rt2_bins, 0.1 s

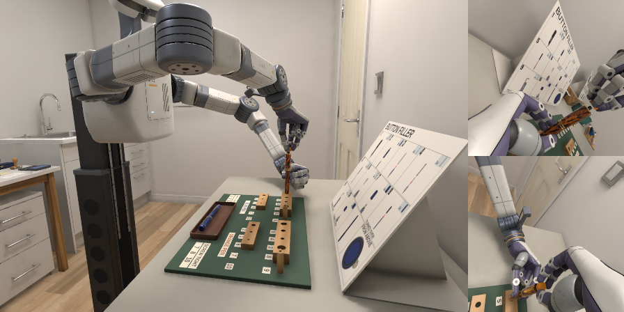R 548 26 989, 0 0 -100, 57 82 0, 7, tips 14 35 124, 24 58 125, 6 56 125, -10 43 56, -22 41 51. L 549 34 888, -39 -92 1, -92 39 8, 9, tips 15 -34 125, 24 -57 126, 7 -58 125, -10 -43 56, -22 -41 51. Base. Camera 570 -825 1121, -22 96 -18, 97 22 -3

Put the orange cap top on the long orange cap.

0 128 128 126 128 128 128 255 128 128 128 128 128 128 128 128 128 128 128 128 128 128 128 128 128 128 128 128 128 255 128 128 128 128 128 128 128 128 128 128 128 128 128 128 128 128 128 128
